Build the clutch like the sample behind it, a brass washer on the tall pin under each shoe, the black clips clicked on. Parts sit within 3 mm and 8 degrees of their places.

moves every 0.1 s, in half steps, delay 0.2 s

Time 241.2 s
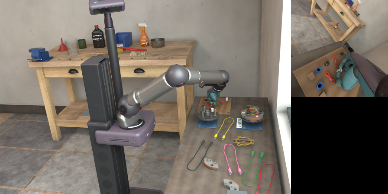C523 R575703680500600500483500599002t518533606i518558607m506544573r490540565l479539559e522623596

R497488500t500504499m500500497l501500497
R496474498499502498500i500496498m500500497r499500497
R495450493499514498500t500505498i500495498m500500497l500500498
R492428489500530500500m500500497r500500497l500500498
R482412471502552499500
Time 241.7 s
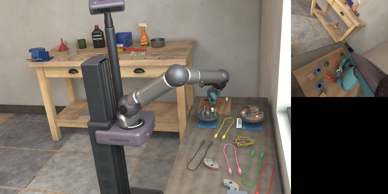C523 R575701680500600500484500599001t517534606i519557608m507544568r490540561l480539554e521622596

R471410452502570499500m500501497r500501498l500501499
R459422431500582500500
R448442417500586500500i501495497l500501499
R443464406500588500500t501506497i501494497r500501499l500501499
R439480401500588500500
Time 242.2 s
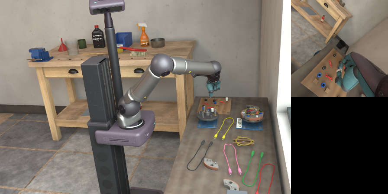C523 R571686673500600500518500598001t517534606i518557608m507545563r490541558l479540552e502606595

R444492407500582500500t501507497r500501499l500501499
R450498415500572500500r499501499
R456504424498566501500
R457508425500564503500e409476565
R457512425500564503500e419488548
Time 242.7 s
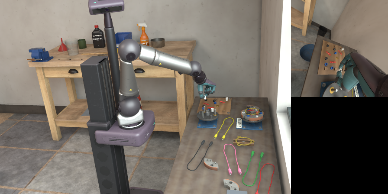C523 R561681655501600500569499572001t518534606i518557608m507545563r490542556l478541551e469590605

R458520427500562500500t501505498i501495498r500501500e431494534
R462534436500554500500t501504498i501496498e452494536
R470542450500542500500t501503499i501497499m500500501r500500501l500500501e477494536
R481534469500526500500m500500502r500500502l501500502e492494527
Rt500503499i500497498m500499503r500499502e499496516
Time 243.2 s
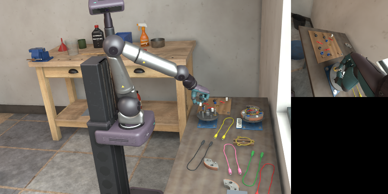C523 R553684641500600500593500537001t518534606i519557608m507545563r490543556l478541551e453587615

Rl501499502
R498502497
hold
hold
Rt501504498i501496498
